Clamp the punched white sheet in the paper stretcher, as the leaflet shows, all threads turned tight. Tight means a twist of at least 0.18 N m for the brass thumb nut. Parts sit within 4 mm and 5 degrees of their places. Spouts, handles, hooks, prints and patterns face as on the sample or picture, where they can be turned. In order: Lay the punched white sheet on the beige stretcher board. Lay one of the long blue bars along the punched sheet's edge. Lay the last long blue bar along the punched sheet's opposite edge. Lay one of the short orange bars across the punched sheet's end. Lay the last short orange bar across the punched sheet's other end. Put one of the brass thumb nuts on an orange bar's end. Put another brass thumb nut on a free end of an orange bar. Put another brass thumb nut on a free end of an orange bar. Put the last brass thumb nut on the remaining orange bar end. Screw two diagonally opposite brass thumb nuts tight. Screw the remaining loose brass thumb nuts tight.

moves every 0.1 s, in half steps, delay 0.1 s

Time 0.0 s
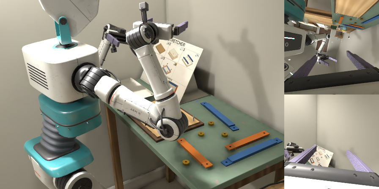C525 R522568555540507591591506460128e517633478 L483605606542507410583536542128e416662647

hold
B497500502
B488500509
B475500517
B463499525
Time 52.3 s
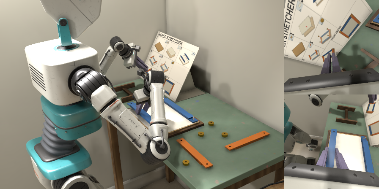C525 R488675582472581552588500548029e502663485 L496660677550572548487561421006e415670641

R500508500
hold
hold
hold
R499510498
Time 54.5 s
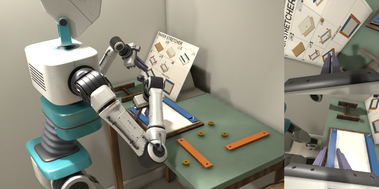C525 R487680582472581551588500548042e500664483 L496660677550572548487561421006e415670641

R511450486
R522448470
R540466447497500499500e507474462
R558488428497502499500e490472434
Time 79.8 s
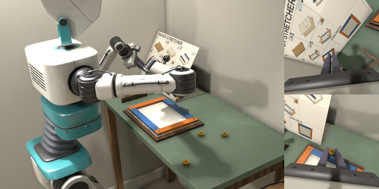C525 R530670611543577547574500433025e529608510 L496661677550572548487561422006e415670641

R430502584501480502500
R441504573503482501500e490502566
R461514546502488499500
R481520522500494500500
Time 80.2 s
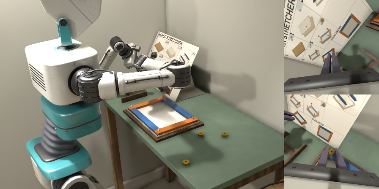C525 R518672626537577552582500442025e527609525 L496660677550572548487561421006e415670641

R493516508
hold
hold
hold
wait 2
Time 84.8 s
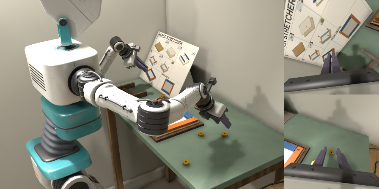C525 R575674540549576542565500424042e503609449 L496660677550572548487561421006e415670641

R501508502
hold
hold
R501512502
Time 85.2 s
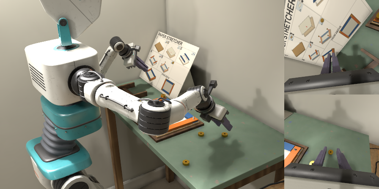C525 R575675541549576542565500424042e503609449 L496660677550572548487561421006e415670641

R504524505
R507534506
R507538506498502501500
R505534506
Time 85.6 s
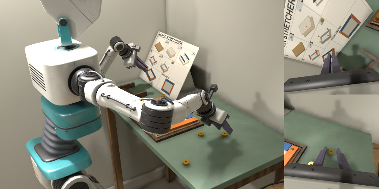C525 R576682542549577541565500424042e506610452 L496660677550572548487561421006e415670641

R503528503
R503514501
hold
R500500500
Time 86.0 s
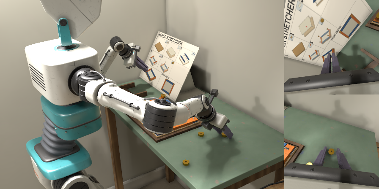C525 R577686542549577541565500424042e507611453 L496660677550572548487561421006e415670641

R500500500500500500460
R500500500500500500460
R500500500500500500460
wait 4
R500500500500500500464
hold
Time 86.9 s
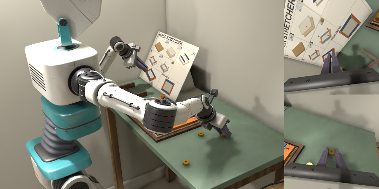C525 R577686542549577541565500424025e507611453 L496660677550572548487561421006e415670641

hold
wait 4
R502480499
R500456500
R493436508
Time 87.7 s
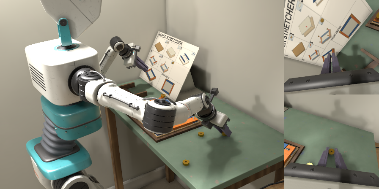C525 R577681542549577541565500424025e506610452 L496660677550572548487561421006e415670641

R484428518
R461448540
R436476562e519490518 Le500500500
R423492576e530490533
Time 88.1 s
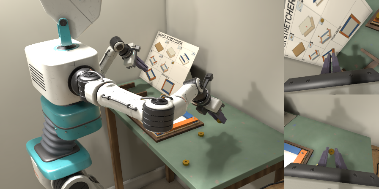C525 R568671550549577541565500424025e508608453 L496660677550572548487561422006e415670641

R419496583e542494545
R421504577e544500550
R431506566503498501500e537502553
R453516543e526502539
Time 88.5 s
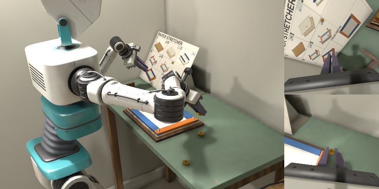C525 R551671567549577541565500424025e516608464 L496660677550572548487561421006e415670641

R477522521
R493518508
R498506501
hold
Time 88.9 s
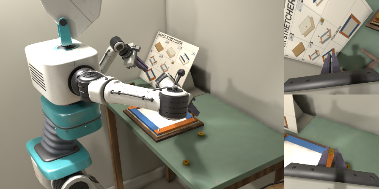C525 R548674570549577542565500424025e518609467 L496660677550572548487561421006e415670640

R500498500
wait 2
R500500500
R500502500
R500504500
R500508500
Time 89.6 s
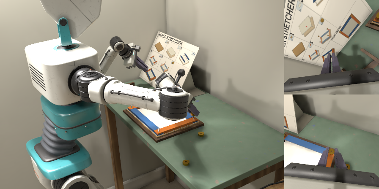C525 R548674570549577542565500424025e518609467 L496660677550572548487561421006e415670640

R500508500
R500508500
R500510500
R500510500
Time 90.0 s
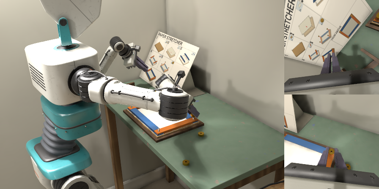C525 R548676570549577542565500424025e518609467 L496660677550572548487561421006e415670640

R500506500
hold
hold
hold
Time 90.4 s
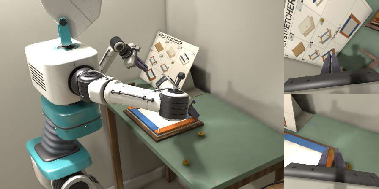C525 R548677570549577542565500424025e518610468 L496660677550572548487561421006e415670640

hold
hold
hold
hold
R500498500500500500514
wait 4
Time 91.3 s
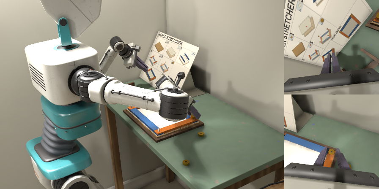C525 R548677570549577542565500424039e518610468 L496660677550572548487561421006e415670640

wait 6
R500502500
hold
hold
hold
R500486500
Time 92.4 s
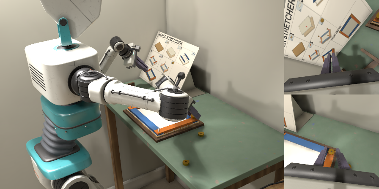C525 R548677570549577542565500424039e518610468 L496660677550572548487561421006e415670640

R500470496500500500504
R500466476
R500470452
R504480426
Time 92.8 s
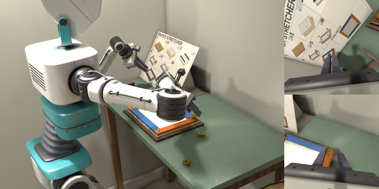C525 R548671564549577542565500424043e514608461 L496660677550572547487561421006e415670640

R506494410
R508506411
R508516424
R507526457
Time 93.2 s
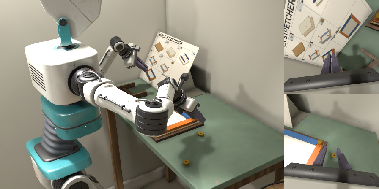C525 R550671545549577542565500424043e498609445 L496660677550572547487561421006e415670640

R506530489
R505520502
hold
hold
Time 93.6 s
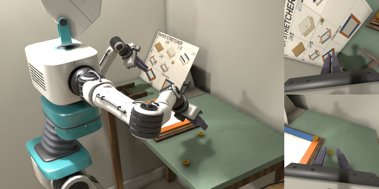C525 R551675544549577542565500424043e498609445 L496660677550572548487561421006e415670640

hold
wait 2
R501512502
R504524505
R507534506
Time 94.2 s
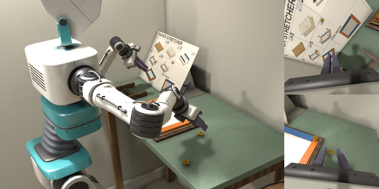C525 R551678545549577542565500424043e499609446 L496660677550572548487561421006e415670640

R507538506499500498500
R506536504
R504526505
R501514502
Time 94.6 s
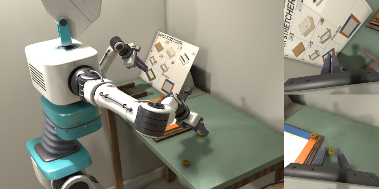C525 R553685546549576542565500424043e502610448 L496660677550572548487561421006e415670640

R500504500
hold
R500500500500500500460
R500500500500500500460
R500500500500500500460
hold
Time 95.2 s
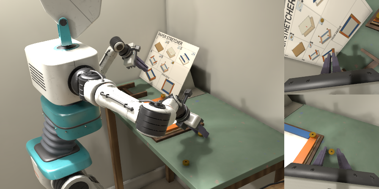C525 R553686546549576542565500424035e502610448 L496660677550572548487561421006e415670640

R500500500500500500466
hold
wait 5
R500480500
R500458500
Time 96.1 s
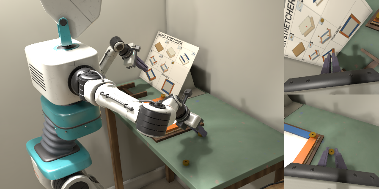C525 R553686546549577542565500424025e502610448 L496660677550572548487561421006e415670640

R494438507500498500500
R483428516500492500500
R454446540500478500500
R428474565500464500500
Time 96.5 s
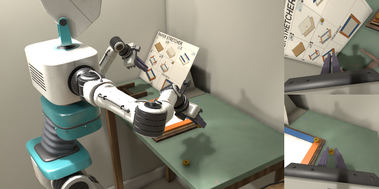C525 R550672548547576544569500427025e500609447 L496660677550572548487561421006e415670640

R415492580500454500500
R410500588500450500500
R407500590501448502500e547492547 Le501500502
R406500588501450502500
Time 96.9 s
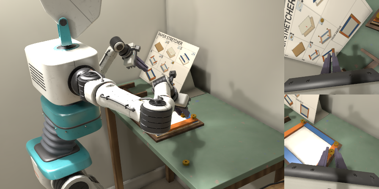C525 R530670566529577557590499455025e509609455 L496660677550572548487561422006e415670641

R403500583500452500500
R397502577500452500500
R395500574501452502500e547492575
R396500571501452502500e544490583
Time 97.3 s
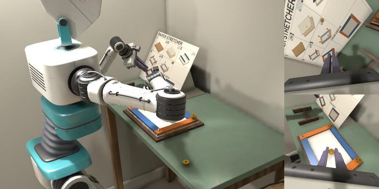C525 R508670584506577564600499491025e520607470 L496660677550572548487561422006e415670641

R396500571501452502500e542490598
R398500570500454500500e538492604
R407500566500456500500e528494606
R420504556501462502500e517502591
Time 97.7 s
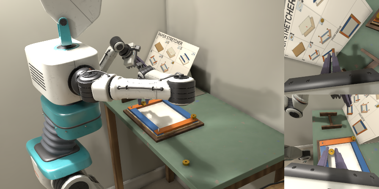C525 R485671599483577561596500527025e528605493 L496660677550572548487561422006e414669640

R449514538503474501500e508504562
R476520520503488501500e502510530 Le504502500
R492514506e500508511
R499506498500500500500e500504500
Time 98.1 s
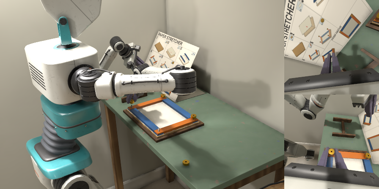C525 R475674606472577558590500543025e529607502 L496661677550572548487561421006e415670640

Re499502498
hold
hold
hold
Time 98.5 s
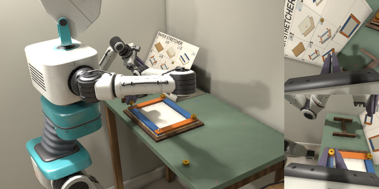C525 R475674606473577558590500543025e529607502 L496661677550572548487561421006e415670641

hold
R502502499
hold
R501504497
R501506497
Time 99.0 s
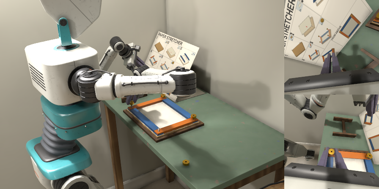C525 R475674606473577558590500543025e529607502 L496660677550572548487561421006e415670641

R500508500
R501508502
R500510500
R500508500
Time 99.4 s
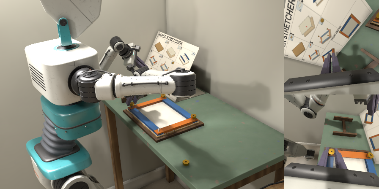C525 R475676606473577558590500543025e529609502 L496660677550572548487561421006e415670641

R500506500
hold
hold
R500500500500500500514
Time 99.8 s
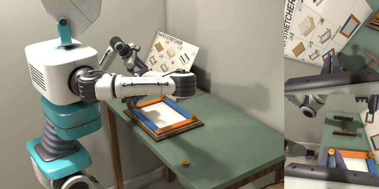C525 R475677606473577558590500543024e529609502 L496660677550572548487561421006e415670641

hold
hold
hold
hold
hold
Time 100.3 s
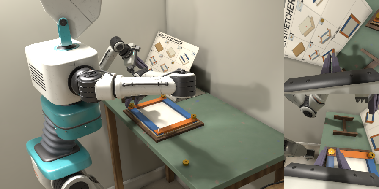C525 R475677606473577558590500543038e529609502 L496660677550572548487561421006e415670641

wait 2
R500482500
R505466496500502500504
R524466470498510501500
R544476441497518499500
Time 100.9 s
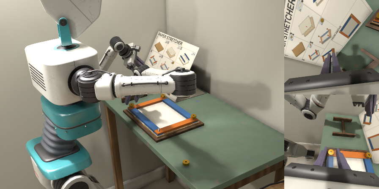C525 R478672603474577559592500540038e528606497 L496661677550572547487561421006e415670641

R561488422497524499500e476490388
R573496414498526501500e460494382
R579500416498526501500
R581500417498526501500
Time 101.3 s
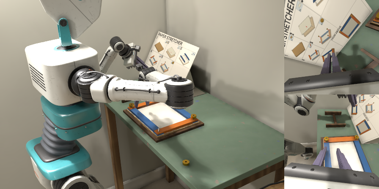C525 R493670585486577562598500521042e520605472 L496660677550572547487561421006e415670641

R580502414497526499500
R574500410497524499500
R567500404496524502500
R560500399496524502500
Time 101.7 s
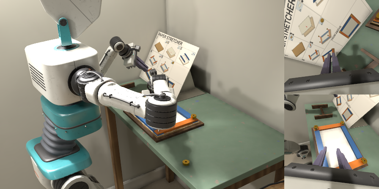C525 R510670566498578562600501502042e503608449 L496660677550572547487561421006e415670641

R549502395497524499500
R541500392497524499500e385522435
R534500390497524499500e382528448
R526500387497526499500
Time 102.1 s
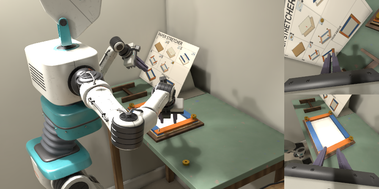C525 R520670542509579561599501484042e478613434 L496660677550572547487561421006e415670641

R518500384496528502500
R514500384496530502500
R516500383496532500500e386514494
R518500384496534500500
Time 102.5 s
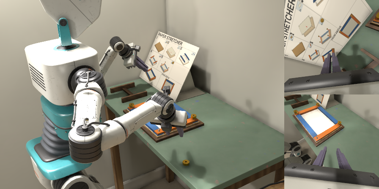C525 R523670516523580556592500462042e451616430 L496660677550572547487561421006e415670641

R523506391498534501500
R527514404498528501500e450500507
R523524444497518499500e480504505
R514532483e503504501
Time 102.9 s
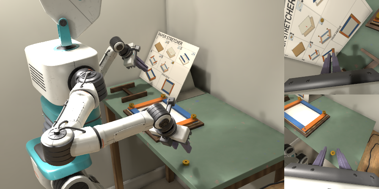C525 R529672497533580549583500444042e438616431 L496660677550572548487561421006e415670641

R506524499498502501500e508502499
hold
hold
hold
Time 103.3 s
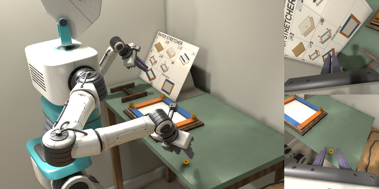C525 R529675497533581548582500443042e439617431 L496660677550572548487561421006e415670641

hold
R501512502
R502524505
R505534506
R505538506
